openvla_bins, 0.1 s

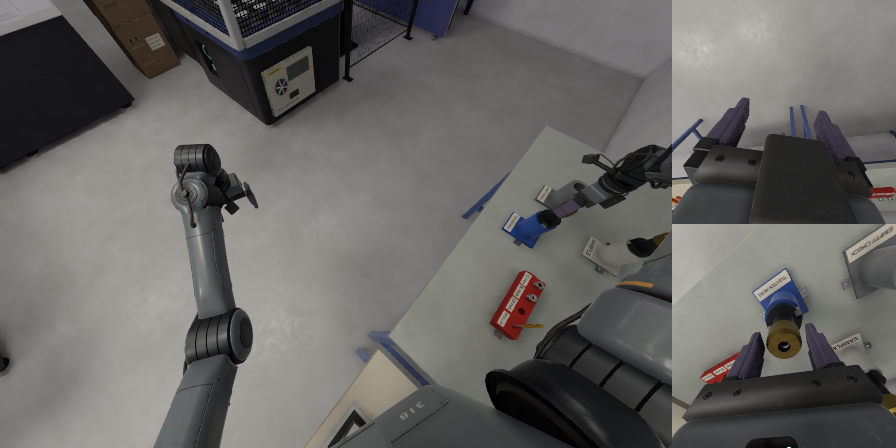R 732 -49 706, 0 43 90, 90 -39 18, 58. L -292 -42 663, 0 43 90, 89 -41 20, 94. Camera 801, 0 -43 -90

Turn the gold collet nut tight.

128 128 128 128 126 124 49 128 128 128 128 128 128 255
